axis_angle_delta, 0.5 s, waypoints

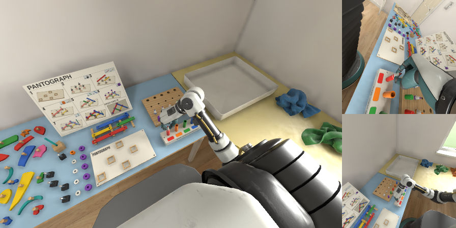R 360 -189 111, 3 4 -100, 26 96 5, 1, tips 15 35 123, 16 57 125, 7 45 63, -10 43 56, -22 42 51. Base. Head -29 54. Camera 65 -38 702, 50 -29 -82, -48 -88 1

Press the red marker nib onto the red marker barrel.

position: 0.1 -0.1 0.0; rotation: -0.12 0.99 -0.05 1.0; gripper: 0.0; thumb: 0.1 0.9 -0.2; index: 0.2 -1.0 -0.3; middle: 0.0 0.0 0.0; ring: 0.0 0.0 0.0; little: 0.1 -0.1 0.1
base: 0.0 0.0 0.0
head: 0.0 -0.1
